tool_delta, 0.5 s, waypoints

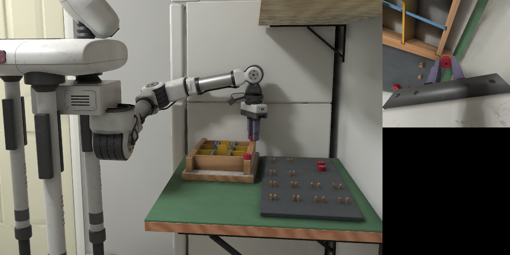R 221 336 1632, 0 100 0, -38 0 92, 24. Base. Camera 1303, 0 18 98, 100 1 0

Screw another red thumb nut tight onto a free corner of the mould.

R500500500500500509515 B500500500
